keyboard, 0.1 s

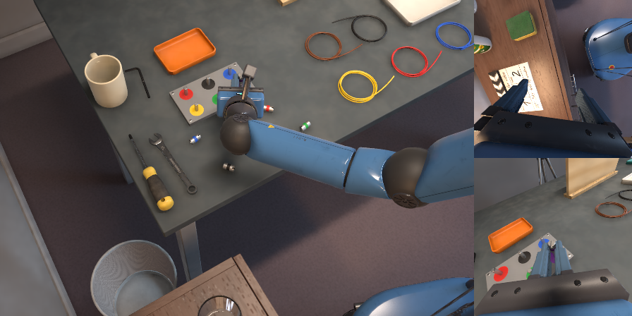R 28 935 705, 3 45 89, 100 0 -3, 13. L 259 839 -37, -22 97 4, 97 22 9, 94. Camera 989, 2 88 48, 100 -2 0

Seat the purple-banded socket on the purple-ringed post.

R> f2 w1 x13
